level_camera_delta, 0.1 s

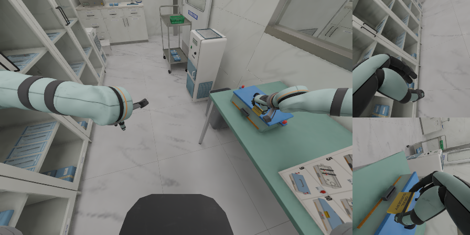R 401 421 391, 42 90 16, -35 0 94, 31, tips 13 9 105, 13 69 106, 6 37 57. L -205 353 246, 0 100 0, 76 0 -65, 24, tips 12 -21 105, 18 -57 105, 4 -57 105. Base. Head 0 44. Camera 580, 0 78 62, 100 0 0

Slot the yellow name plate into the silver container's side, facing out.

R502473532500500500485t500504500i500497500m500500500 L500500500500500500499t500500500i500500500m500500500 B500500500
